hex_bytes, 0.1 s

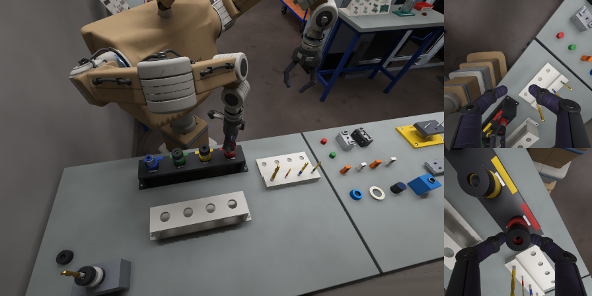R 45 584 447, 0 100 0, 41 0 91, 35, tips 0 -26 146, 0 26 147. L 280 447 612, 0 100 0, 79 0 -61, 33, tips 0 25 146, 0 -25 147. Base. Camera 738, 2 81 59, 100 -2 0

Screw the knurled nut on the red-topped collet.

7FE8058018037FEA79D6F800800800800800800800800800800800800BBB800800800800800800800800800
